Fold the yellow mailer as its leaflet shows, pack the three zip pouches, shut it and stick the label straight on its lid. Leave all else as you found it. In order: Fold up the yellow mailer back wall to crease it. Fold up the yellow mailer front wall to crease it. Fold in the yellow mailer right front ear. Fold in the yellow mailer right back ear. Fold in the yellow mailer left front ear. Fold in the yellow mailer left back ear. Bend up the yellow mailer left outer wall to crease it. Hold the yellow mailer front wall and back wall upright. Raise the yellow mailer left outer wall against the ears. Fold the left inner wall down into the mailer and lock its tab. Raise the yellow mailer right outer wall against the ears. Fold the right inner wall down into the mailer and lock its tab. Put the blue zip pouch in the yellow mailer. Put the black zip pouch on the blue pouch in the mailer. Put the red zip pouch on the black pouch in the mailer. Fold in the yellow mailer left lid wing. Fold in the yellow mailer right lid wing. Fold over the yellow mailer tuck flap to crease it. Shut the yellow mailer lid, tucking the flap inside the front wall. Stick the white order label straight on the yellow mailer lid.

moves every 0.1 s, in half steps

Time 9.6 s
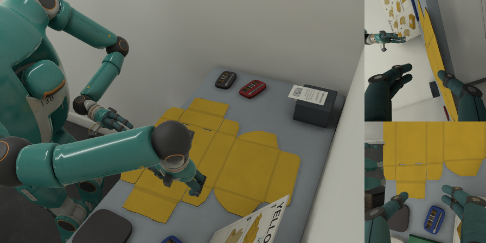C542 R489653368495594535592518465068t500457646i512542647m488542647e417605345 L446678437581509442512594531049t500533646i512467647m488467647e423655540

Ri500501500m500501500 L496516505488488513500t500495500i500505500m500505500
L498518503489488512500t500495500i500505500m500505500
L499522504486486512500t500495500i500505500m500505500
L500536503479478519500i500505500m500505500
L502550504474472526500t500495498i500503499m500503499e458536472
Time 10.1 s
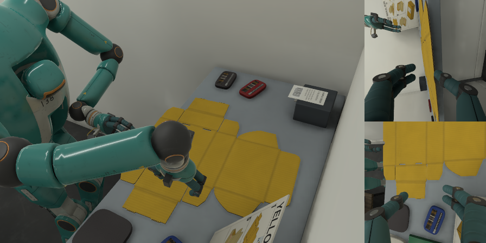C542 R489653368495594535592518465069t500457646i512543647m488543647e417605345 L446685438587513452495598518035t500526646i512474647m488474647e415662537

L502536501481480519500t500489497i500508498m500508498
L500514500t500497500i500502500m500502500
R500500500 L500502500t500495499i500504499m500504499
Lt500506502i500498501m500498501
Lt500505501
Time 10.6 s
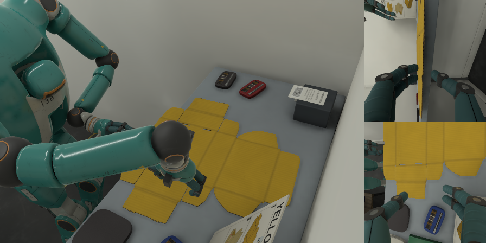C542 R489653368495594535592518465069t500457646i512543647m488543647e417605345 L446690439590517459485599509024t500519644i512478646m488478646e411665534

hold
R508508506506512502500 L510500497t500499500i500500501m500500501
R524524515514532508500 L525498489499500502500t500493498i500504499m500504499
R535536523519546511500 L539498484t500496500i500505500m500505500
R538536523521552513500 L543498482499498502500t500498499i500503499m500503499
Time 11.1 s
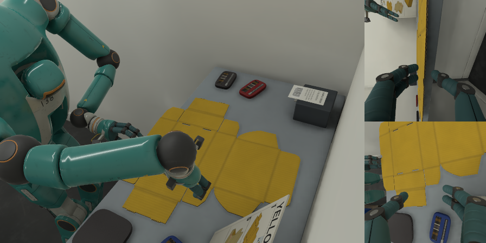C542 R493657371498590543582526449069t500457646i512543647m488543647e419607349 L451689437589517459485598508023t500519644i512479646m488479646e413664532

R536534522523552512500 L532500486t500495499i500505499m500505499
R534530518525550513500 Lt500500501i500501500m500501500
R531526515525550513500t500499500 L503500500t500497500i500502500m500502500
R529518511528548513500 Lt500500501i500501501m500501501e506496499
R525516506531548512500i500501500m500501500 Lt500497501i500503501m500503501
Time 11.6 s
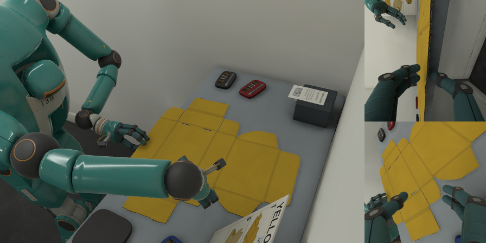C542 R502665377512578561547550427070t500456646i512543647m488543647e422612356 L455689435590518460484598508018t500517645i512483646m488483646e415664531

R524512505531546512500 Lt500497501i500503501m500503501
R523512502531546512500 Lt500496500i500505500m500505500
R523508499532546514500 Lt500495500i500505500m500505500
R522510497535544513500t500499500i500501500m500501500 Lt500495500i500506500m500506500
R524510495535542513500 Lt500495500i500505500m500505500
